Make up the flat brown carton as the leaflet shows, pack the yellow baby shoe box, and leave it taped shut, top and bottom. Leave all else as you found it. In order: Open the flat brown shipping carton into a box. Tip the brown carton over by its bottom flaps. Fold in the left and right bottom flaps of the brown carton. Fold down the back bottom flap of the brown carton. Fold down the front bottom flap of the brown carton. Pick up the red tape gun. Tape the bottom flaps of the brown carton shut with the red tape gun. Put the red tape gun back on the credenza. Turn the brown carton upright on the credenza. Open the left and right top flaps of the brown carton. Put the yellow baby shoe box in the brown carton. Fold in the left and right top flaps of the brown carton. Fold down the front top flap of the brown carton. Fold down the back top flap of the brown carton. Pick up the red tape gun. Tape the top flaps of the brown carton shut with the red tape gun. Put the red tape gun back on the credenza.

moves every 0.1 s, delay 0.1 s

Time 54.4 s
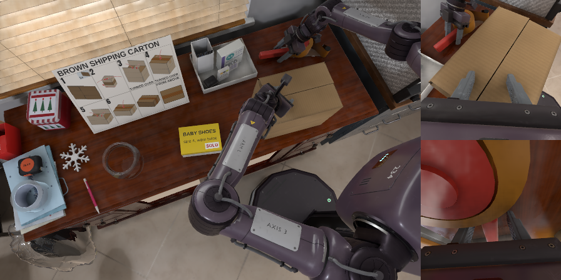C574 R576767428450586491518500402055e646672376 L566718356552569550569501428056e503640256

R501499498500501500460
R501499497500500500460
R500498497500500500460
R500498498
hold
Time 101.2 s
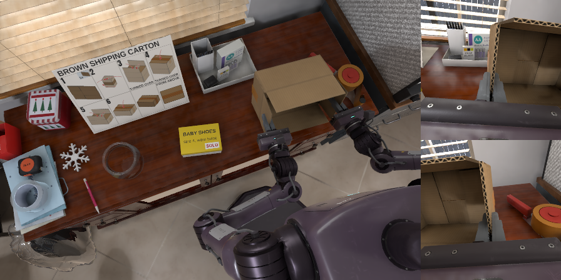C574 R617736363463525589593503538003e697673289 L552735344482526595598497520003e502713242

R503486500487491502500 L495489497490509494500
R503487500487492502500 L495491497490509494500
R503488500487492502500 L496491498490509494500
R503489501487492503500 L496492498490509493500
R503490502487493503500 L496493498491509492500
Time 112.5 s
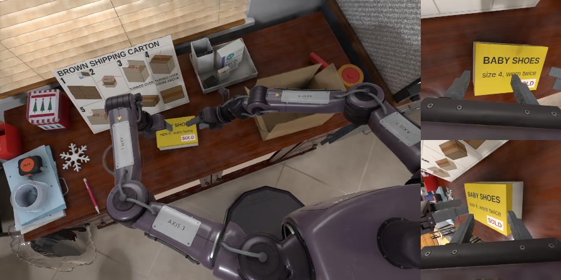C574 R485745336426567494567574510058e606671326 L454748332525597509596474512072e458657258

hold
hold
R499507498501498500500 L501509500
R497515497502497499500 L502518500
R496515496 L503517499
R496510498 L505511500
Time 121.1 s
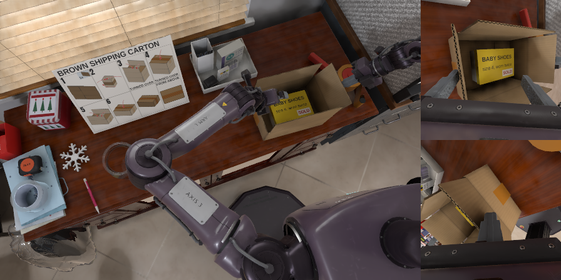C574 R620731370443582491578549461000e691648311 L557722353548581535584446509110e470642280

R480495493488512501500e492500509 L523494505500499503500
R481498494488512501500 L522499505499499504500
R482501494488512501500 L521503505499499506500
R484504494488512501500 L520507505499498507500
R485505495488512501500 L519509505498498507500
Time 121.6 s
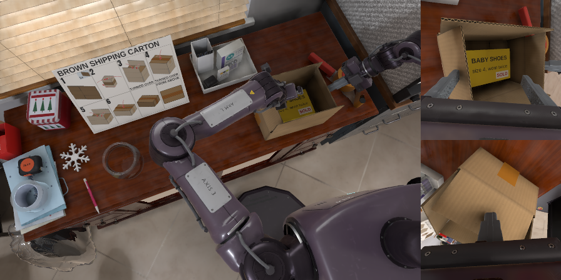C574 R611731367440579486566539436000e688649314 L568722356540585534588454511110e480641289

R487508496488512501500 L519513505497498508500
R488510496487512501500 L518517505497497510500
R489511496487512500500 L517520505498497511500
R490512497488512500500 L516522504497497511500
R492513498488512500500 L512524503497496512500
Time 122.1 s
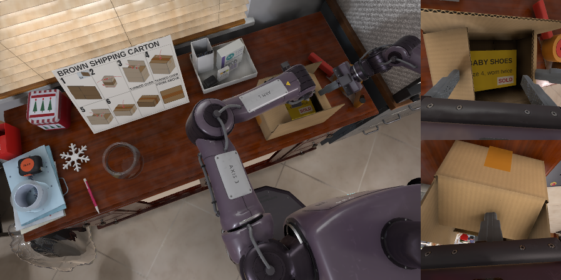C574 R605737366435574482546519413000e685654316 L578733360518593531595475519110e505642302

R495515498488512500500 L508528502496496513500
R496516498488513500500 L506530502496496514500
R500513498489512500540 L506527502496496514500
R512497501493507500540 L504516500498497508500
R525479506498502500540
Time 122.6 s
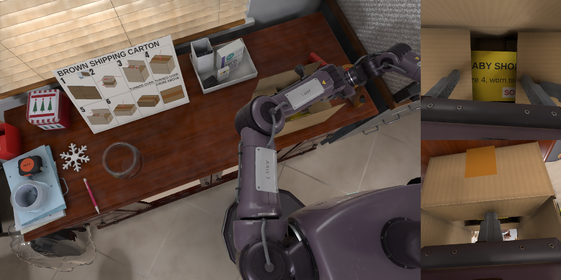C574 R604742365431569480528500404000e683659317 L582745362494597525597500526110e529647305

R529471508501500500540 L498502498
R526470509500500500540
R519473516500500501540
R510476524500500502531
R501479530499499502500
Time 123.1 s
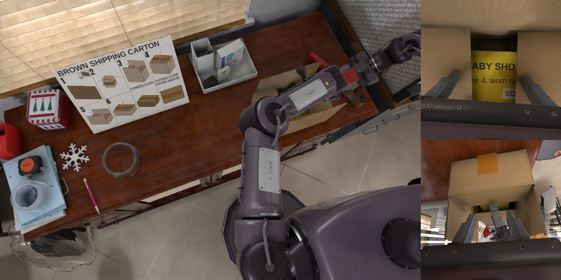C574 R617728373430568481527501404061e686653315 L582745362493597525596500526110e531648305

R495481535499499503500e460489532
R492482536499500503500
R493482533499500503500
R495487520
hold
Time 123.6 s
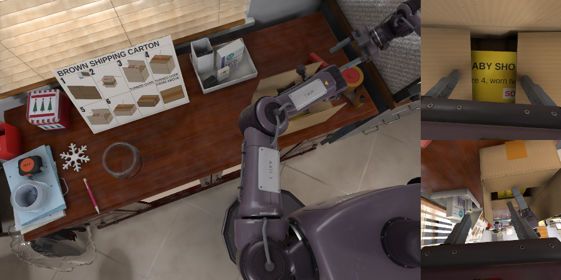C574 R615717393426564479528500404070e662646331 L582745362493597525596500526110e531648305

hold
hold
hold
hold
R497499497
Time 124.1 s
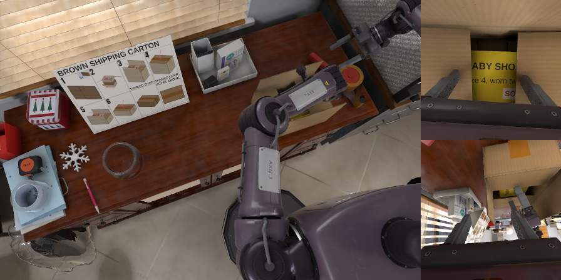C574 R615718393426564479527500404070e662646331 L582745362493597525596500526110e531648305

R496499496
R497499495
hold
hold
hold
R488510499501497500500
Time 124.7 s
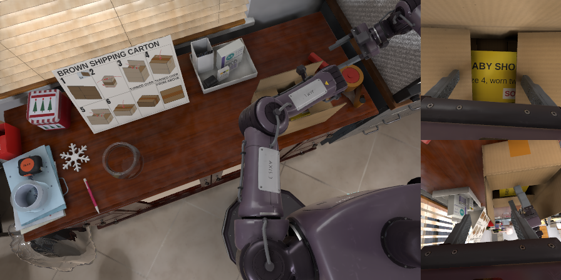C574 R614717392426564479527500404070e663646331 L582745362493597525596500526110e531648305

R477520499501495500500
R473521496500496500500
R477518494
R480517491
R482515491
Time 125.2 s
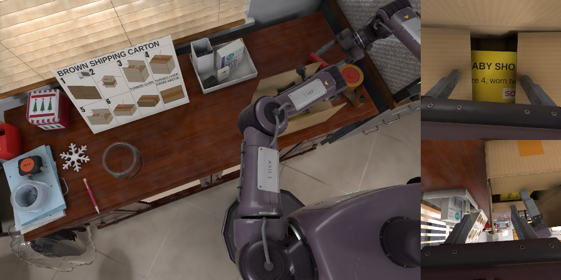C574 R603727391427564475533500405070e655653333 L582745362493597525596500526110e531648305

R489509494
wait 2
R499498497500500500460
R499499497500500500460
R499499497500500500460
hold
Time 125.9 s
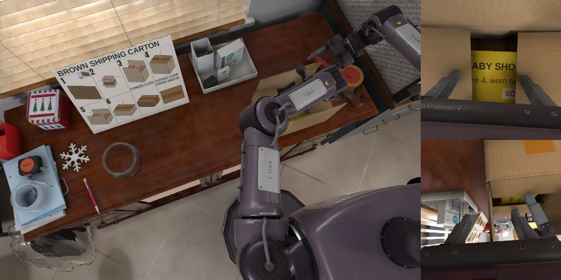C574 R599731390427564475533500405070e654655333 L582745362493597525596500526110e531648305

hold
hold
R499499498500500499460
R499499498500500499460
R499499497500500500469
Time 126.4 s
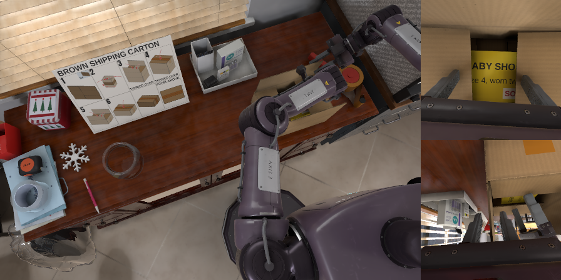C574 R599731390428564475533500406030e654655333 L582745362493597525596500526110e531648305

hold
R500499497
hold
hold
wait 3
R501498496
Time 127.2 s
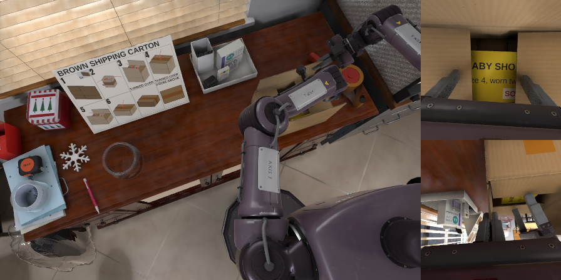C574 R599731390427564475533500405003e654655333 L582745362493597525596500526110e531648305

hold
hold
hold
R500501492507500503500
R501501489514500505500
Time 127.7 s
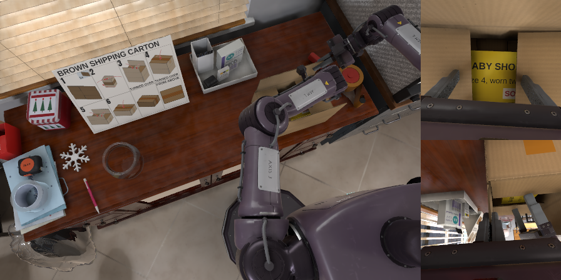C574 R599731390427564476532502405003e655655333 L582745362493597525597500526110e531648305

R503502489516500506500
R503502489516499506500
R502502490516499506500
R502503490516499506500
R502503490517499506500
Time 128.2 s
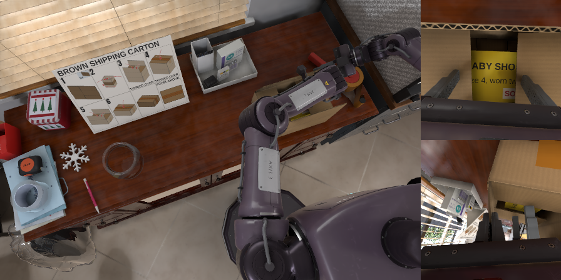C574 R601732386420561497530535411003e679661320 L582745362494597525597500526110e531648305

R502504491517499506500
R501504491517499506500
R501504491517499506500
R501505492517499506500
R501505492516499506500
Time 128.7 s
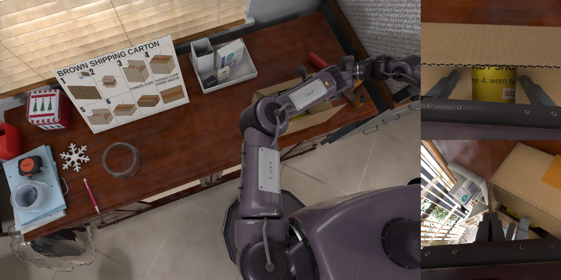C574 R602734382414549515525564428003e690664308 L582745362494597525597500526110e531648305

R501505492516499506500
R501505493516499506500 L498498498500499500500
R501504493513499504500 L501483495500497500500
R500502495508499503500 L505468492500496500460
R500502496506499502500 L506463490501499500460
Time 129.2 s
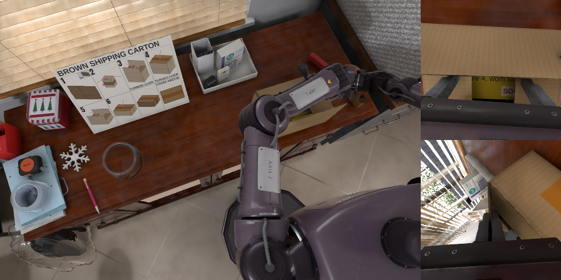C574 R603736380410536526518583447003e694667301 L583740361493597525596500528110e531646305

R500501496505499502500 L503464490503502500460e491477499
R500501497504499502500 L499473490505508499500
R500501497504500502500 L495481489506513498460
R499501498504500502500 L493484490507515498466
R499501498503500501500 L493486489508515498500
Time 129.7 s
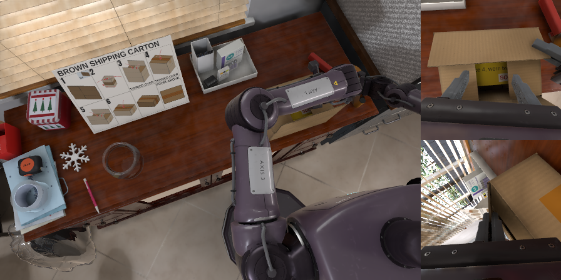C574 R603737379409531529516588454003e694669300 L583725356499594534599496515070e522635305

R499501498503500501500 L494486489508515498500
R499501498504500501500 L495486489508516498500
R499501498504500501500 L495486489508516498500
R499501498503500501500 L494488488507515498500
R499500498503500501500 L494491487507515498500
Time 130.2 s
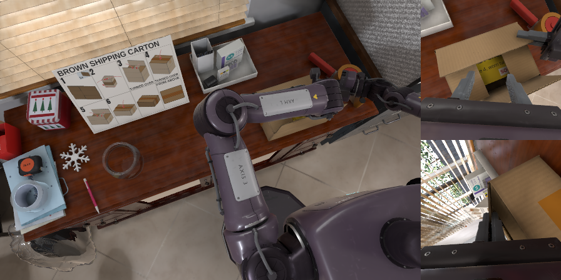C574 R603738379409528530514590459003e694670300 L581717350514588546598493483056e505629301

R499500498 L494494486508516498500
L494496486508516498500e474497488
R499500499501500501500 L495498485508515498500
L495500484508515498500
L495501483508515498500
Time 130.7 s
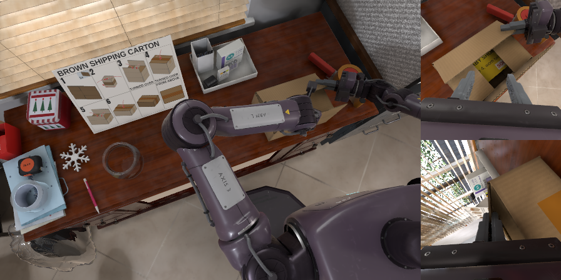C574 R603738378409526531513591461003e693670300 L578715342534578552587495451056e487628292

L494501483508516498500
L494504484507515498500
L495514491506511499500
L495525501504507499500
L493522515
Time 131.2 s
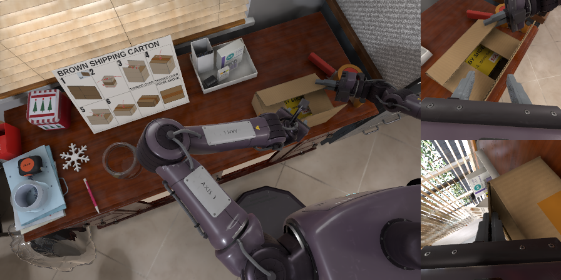C574 R603738378409526531513591461003e693670300 L575720336547571552574500433056e477632286

L490514526500501500500e502506503
R499500499501500500500 L489513530e505505505
L488517530e506509506
R499501498504500502500 L489524527e508515508
R499502497507500502519 L490528522e510515509
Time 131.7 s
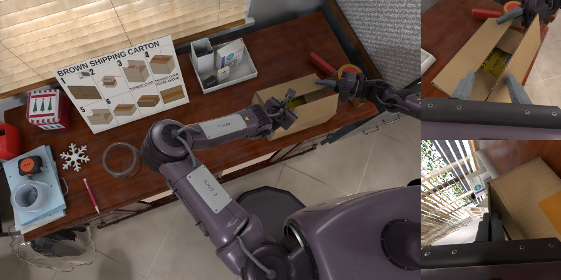C574 R604739378408525532512592464003e693671299 L570730352549571551572499431056e478640288

R499501498505499502500 L493520512e507511506
R499500498
hold
hold
hold
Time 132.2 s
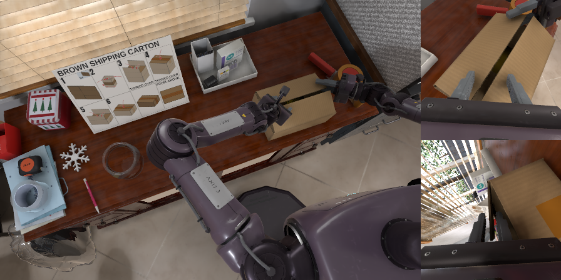C574 R603739378408521532511594468021e693672299 L569735355549570551572500431057e480642289

R500501498
R503498498
R510494496
R526490491 L497505500
R539487487 L497507501
R539486486 L497511500
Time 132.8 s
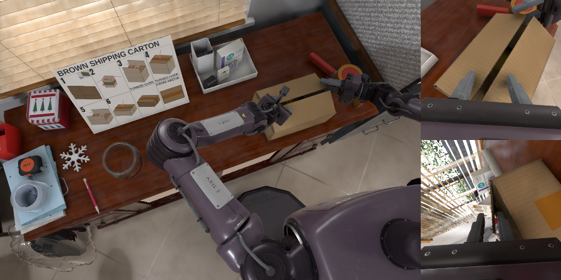C574 R609736376408522532511594468022e696669297 L569735355549570551572500431057e480642289

R532486489 L498515500
R526486492 L498519499e503515502
R522486494 L498521498e500521499
R513491496 L499515496e500515499
L499508496
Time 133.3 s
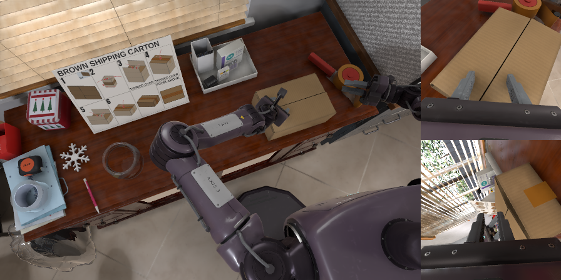C574 R628729371408522532511594468022e703657290 L569741356549570552573500432056e480649289

R499499499
hold
R499499501499501500533
R500499505495505500500
R501498509490509499500
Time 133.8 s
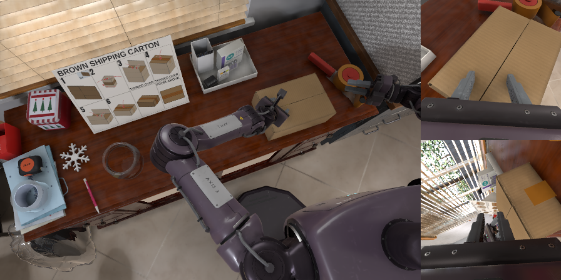C574 R628728372409523534510593464022e703656290 L569741356549570552573500432056e480649289

R501497511488511499500
R500497511487511500500
R500498511487511500500
R501498512487511499500
R501498511488511499500
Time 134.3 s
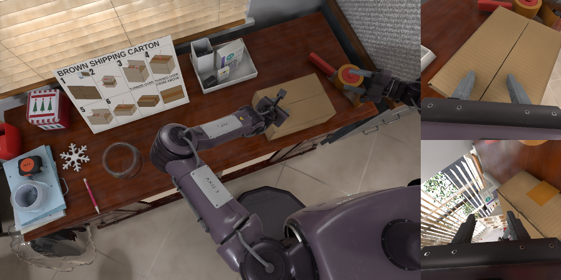C574 R629728378417532545501582443055e703653289 L569741356549570552573500432056e480649289

R501498511488511499500
R501498510487511499500
R501498510487511500500
R501497510488511500500
R501498510487511499500
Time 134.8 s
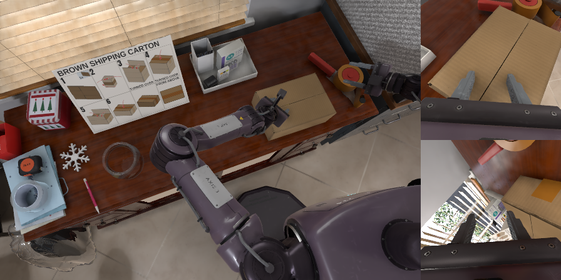C574 R630727385428546552486564425055e704651289 L569741356549570552573500432056e480649289

R501498511487511499500
R500498510488511499500
R501498509488511499500
R501498509487511500500
R501498510487511500500
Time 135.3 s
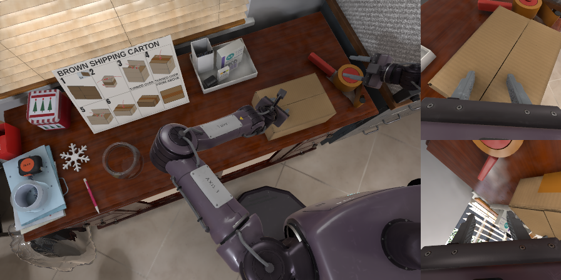C574 R631726390440559554471547416055e703652291 L569741356549570552573500432056e480649289

R501498509487511499500
R501498509487511499500
R501498509487511499500
R500498509488511500500e490509516
R500498509488511500500e488507519
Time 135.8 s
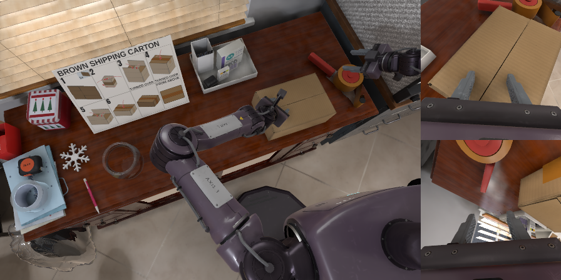C574 R632726396452573548451523416055e699657298 L569741356549570552573500432056e480649289

R501498509487511499500
R501498508487510499500
R500501508488510499500
R500505507489510499500
R499513505491508500500
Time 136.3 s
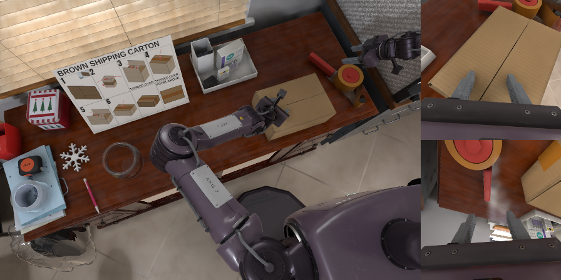C574 R632726401461583539437506423055e692660306 L569741356549570552573500432056e480649289

R499523504494505500500
R499535503497503499500
R498543502
R497546501500500500500
R498544500
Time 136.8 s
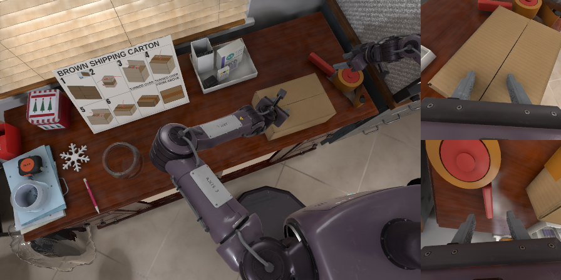C574 R632744404464587534431500427055e685667312 L569741356549570552573500432056e480649289

R499527500
hold
hold
R499499498
R499501500
